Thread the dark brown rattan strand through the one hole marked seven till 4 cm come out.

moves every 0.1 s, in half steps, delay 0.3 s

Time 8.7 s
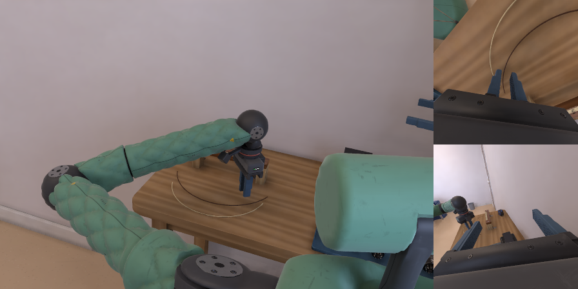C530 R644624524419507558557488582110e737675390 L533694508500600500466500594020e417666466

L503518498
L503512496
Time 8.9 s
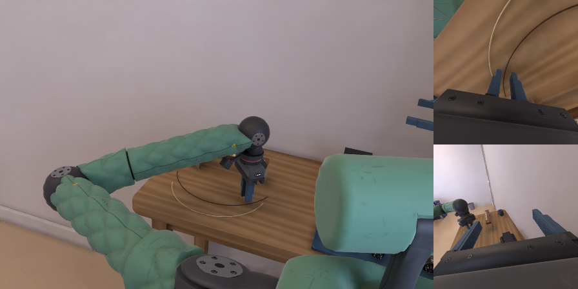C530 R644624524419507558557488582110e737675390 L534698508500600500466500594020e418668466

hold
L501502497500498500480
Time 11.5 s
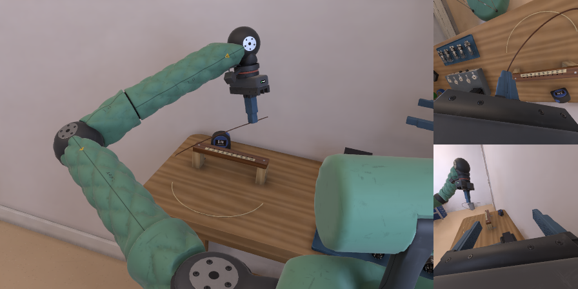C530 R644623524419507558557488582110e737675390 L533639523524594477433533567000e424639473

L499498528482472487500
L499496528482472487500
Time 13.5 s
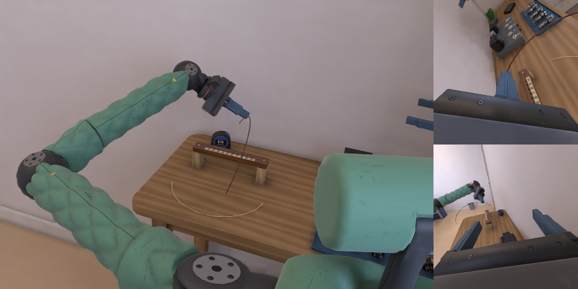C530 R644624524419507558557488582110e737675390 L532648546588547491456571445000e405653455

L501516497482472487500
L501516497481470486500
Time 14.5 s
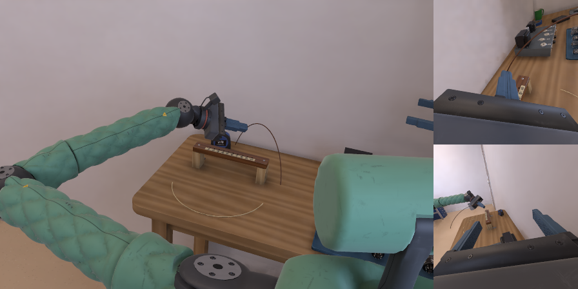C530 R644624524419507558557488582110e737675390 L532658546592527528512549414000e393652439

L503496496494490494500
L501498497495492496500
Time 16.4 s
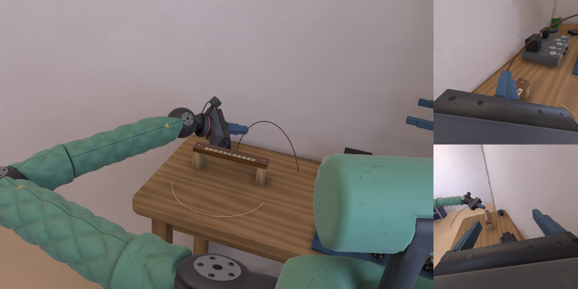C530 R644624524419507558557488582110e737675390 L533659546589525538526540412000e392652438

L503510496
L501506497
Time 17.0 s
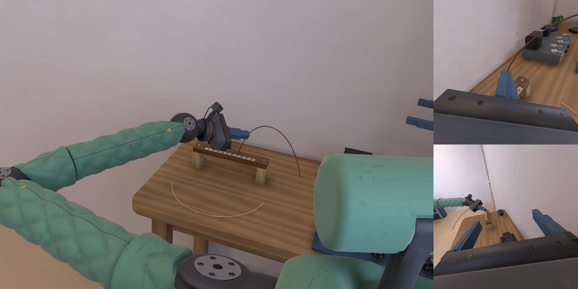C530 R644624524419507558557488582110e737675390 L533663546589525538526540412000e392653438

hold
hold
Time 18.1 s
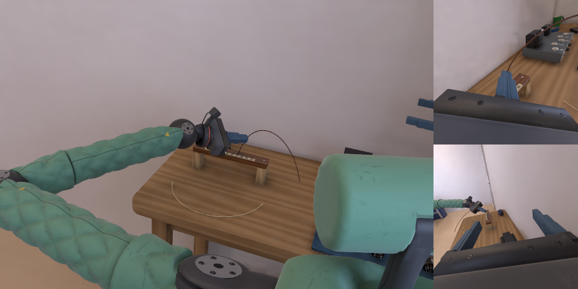C530 R644624524419507558557488582110e737675390 L532667546590520539529539413000e391655436

L495526503485500494500
L496518500486500496500
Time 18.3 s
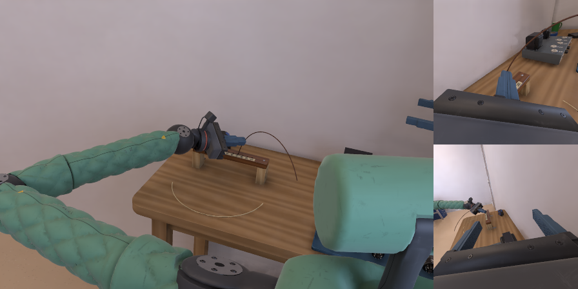C530 R644623524419507558557488582110e737675390 L531670546591517538531535411000e391656436

L496516500488500495500
L497510502491500496500
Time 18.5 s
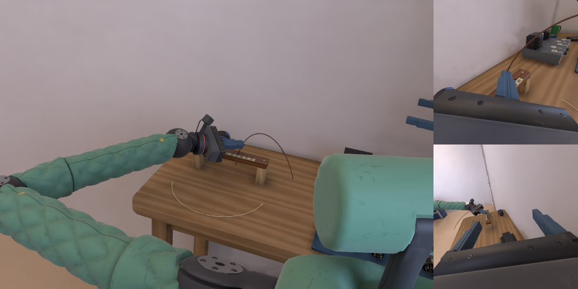C530 R644624524419507558557488582110e737675390 L530674547591517537532529410000e391657436

L498508501495500498500
L501504497497500499500
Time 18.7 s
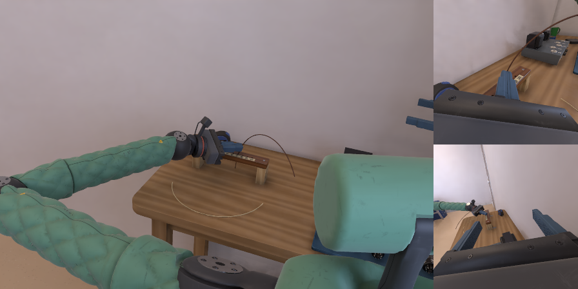C530 R644624524419507558557488582110e737675390 L529676547592517536532522408000e391657436

hold
L501496497
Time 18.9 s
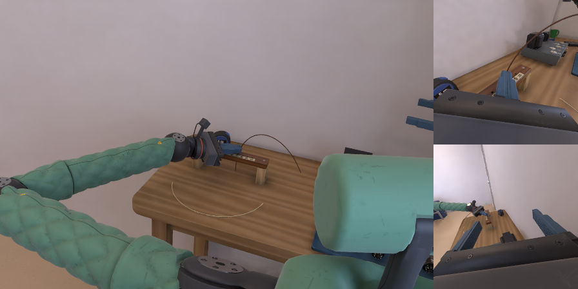C530 R644624524419507558557488582110e737675390 L529677548592517536532520408000e392658436

hold
hold
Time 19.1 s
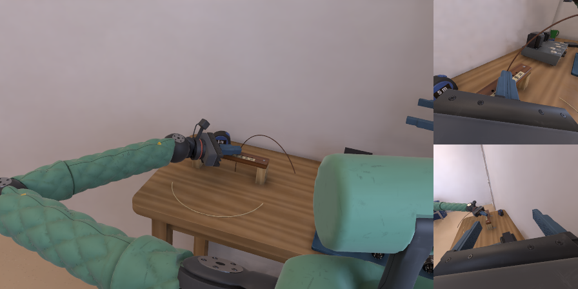C530 R644624524419507558557488582110e737675390 L529678548592517536532519407000e392658436

hold
hold
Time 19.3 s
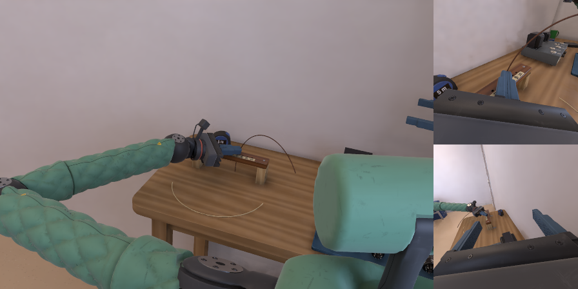C530 R644624524419507558557488582110e737675390 L529678548592517536532519407000e392658436

hold
hold
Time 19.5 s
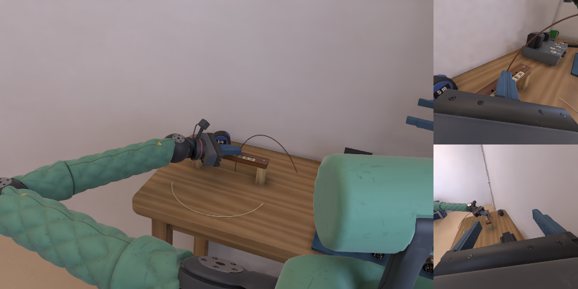C530 R644624524419507558557488582110e737675390 L529678548592517536532519407000e392658436

hold
hold
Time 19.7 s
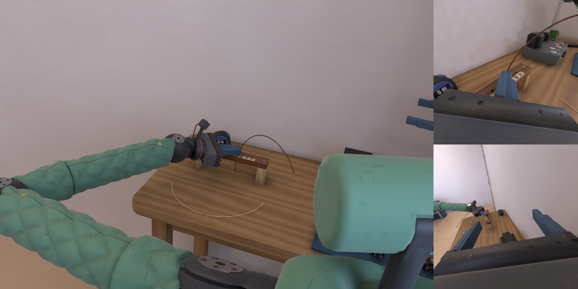C530 R644624524419507558557488582110e737675390 L529678548592517536532519407000e392658436

L501496497500500500522
hold
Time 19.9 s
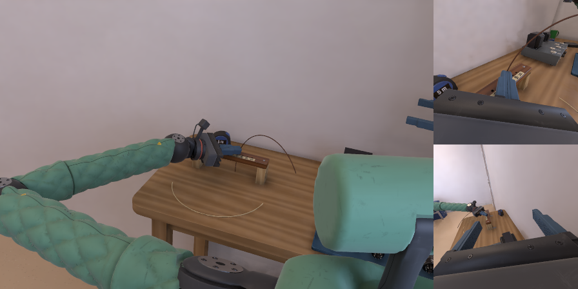C530 R644624524419507558557488582110e737675390 L529678548592517536532519407000e392658436

hold
hold
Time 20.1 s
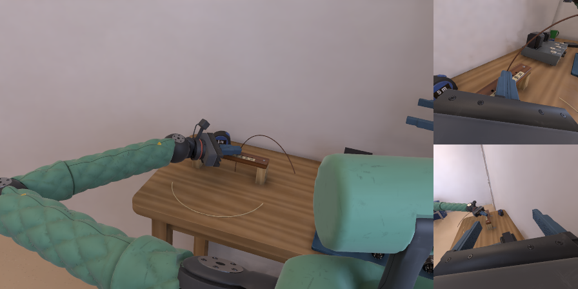C530 R644624524419507558557488582110e737675390 L529678548592517536532519407000e392658436

hold
hold
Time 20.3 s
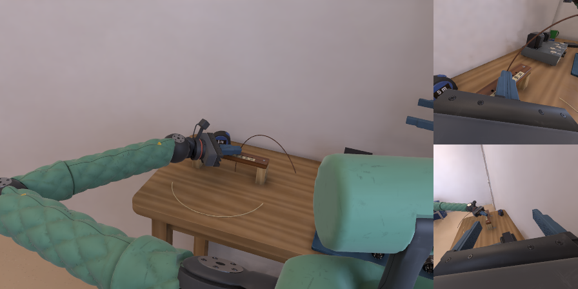C530 R644624524419507558557488582110e737675390 L529678548592517536532519407000e392658436

hold
hold
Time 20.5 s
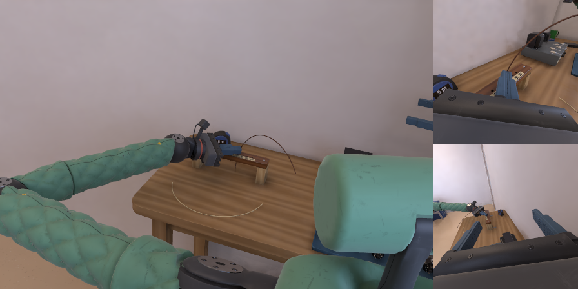C530 R644624524419507558557488582110e737675390 L529678548592517536532519407017e392658436

L494494494500500500516
L475484489
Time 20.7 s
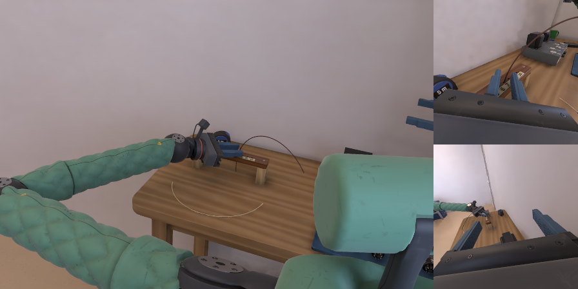C530 R644624524419507558557488582110e737675390 L529678548592517536532519407022e392658436

L454474480500500500540
L437466473500500500540
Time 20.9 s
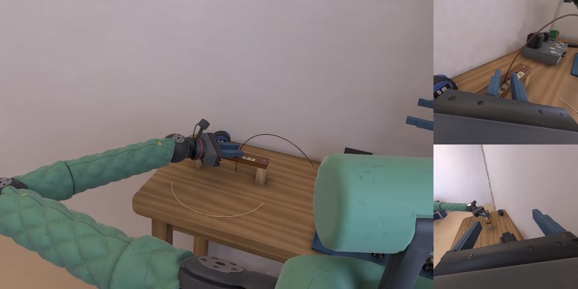C530 R644624524419507558557488582110e737675390 L529678547592517536532519407038e391658436

L432464472500500500540
L434466472500500500532
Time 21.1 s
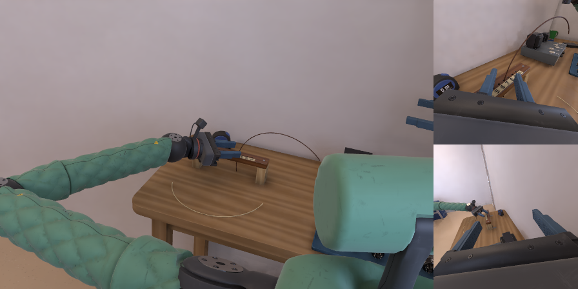C530 R644624524418507557557488582110e737675390 L524676546592517536532519407059e389655432

L443470477
L455476481
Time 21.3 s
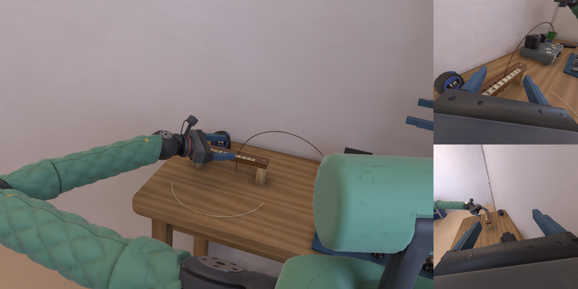C530 R644623524419507558557488582110e737675390 L516672543592517536533519407078e385651425

L467482486
L483488491
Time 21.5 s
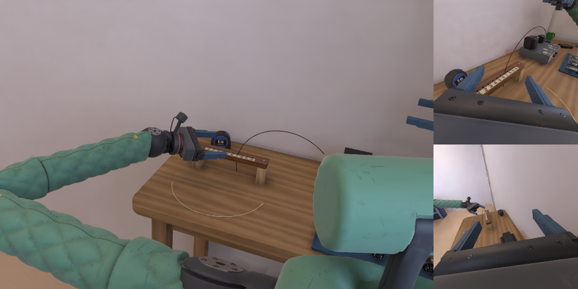C530 R644623524419507558557488582110e737675390 L509668540592517536533519407110e383647420

hold
hold
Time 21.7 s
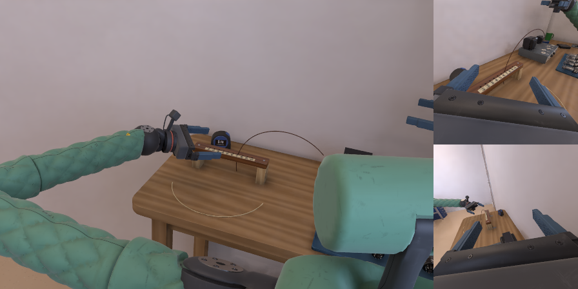C530 R644624524419507558557488582110e737675390 L506667539592517536533519407110e381645417

hold
hold
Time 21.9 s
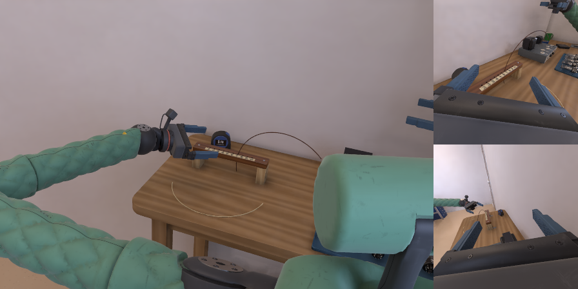C530 R644624524419507558557488582110e737675390 L505667538592517536533519407110e381645416

hold
L501496497
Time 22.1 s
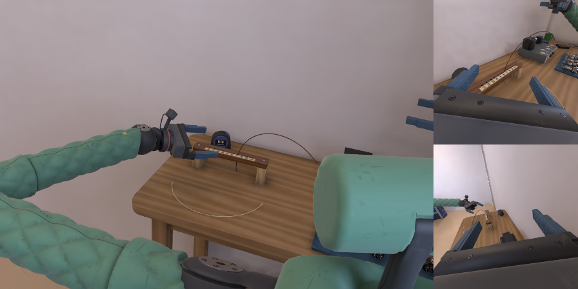C530 R644624524418507557557488582110e737675390 L505667538592517536533519407110e381645416

hold
hold
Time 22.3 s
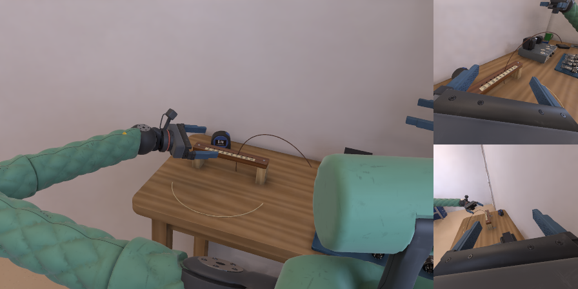C530 R644624524418507557557488582110e737675390 L505667538592517536533519407110e381645416

hold
hold
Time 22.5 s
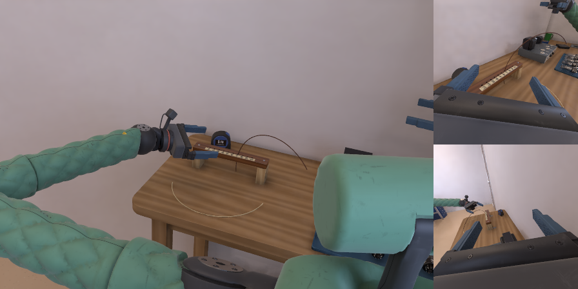C530 R644624524419507558557488582110e737675390 L505667538592517536533519407110e381645416

hold
hold
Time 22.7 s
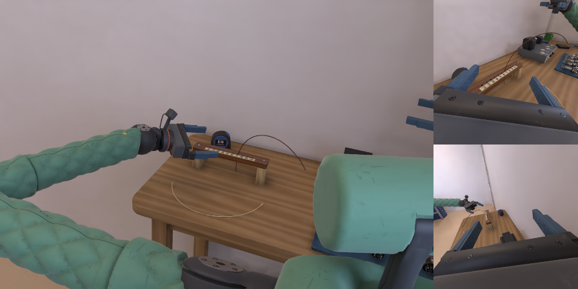C530 R644624524419507558557488582110e737675390 L505667538592517536533519407110e381645416

hold
hold
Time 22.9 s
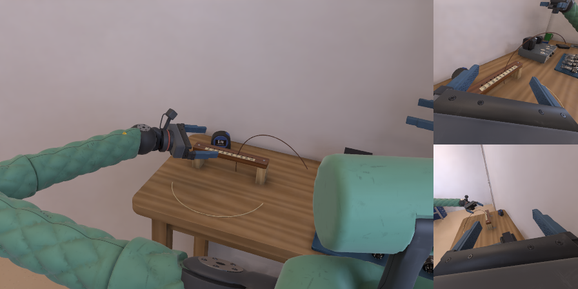C530 R644624524419507558557488582110e737675390 L505667538592517536533519407110e381645416

hold
hold
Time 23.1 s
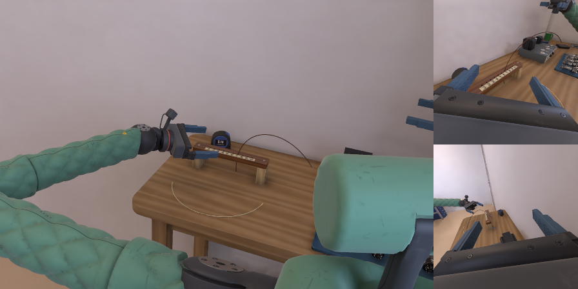C530 R644624524419507558557488582110e737675390 L505667538592517536533519407110e381645416

hold
hold
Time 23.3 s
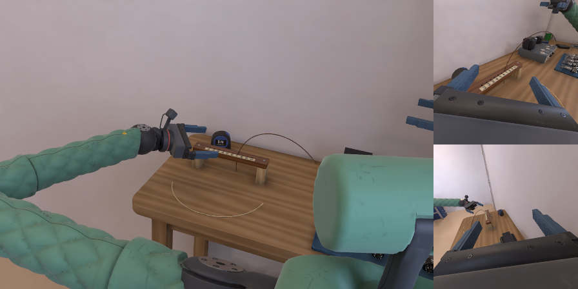C530 R644624524419507558557488582110e737675390 L505667538592517536533519407110e381645416

hold
hold
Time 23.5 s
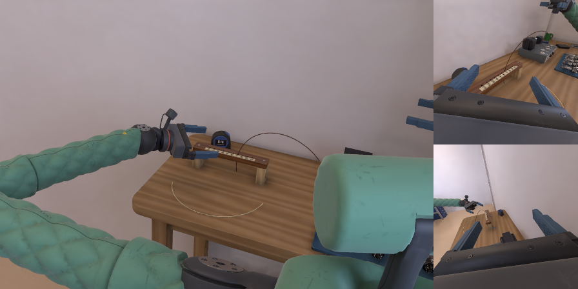C530 R644624524419507558557488582110e737675390 L505667538592517536533519407110e381645416

hold
hold
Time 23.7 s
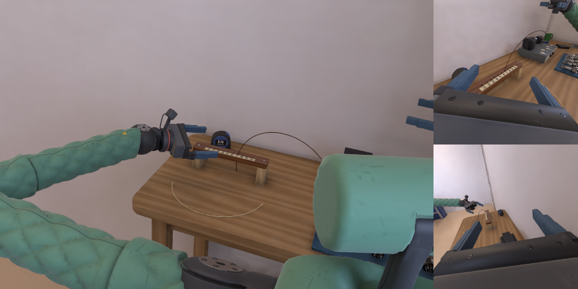C530 R644624524419507558557488582110e737675390 L505667538592517536533519407110e381645416

hold
hold
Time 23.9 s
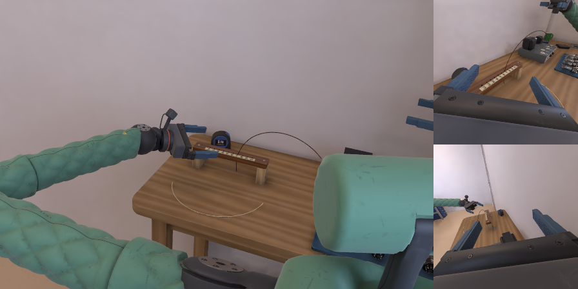C530 R644624524419507558557488582110e737675390 L505667538592517536533519407110e381645416

done
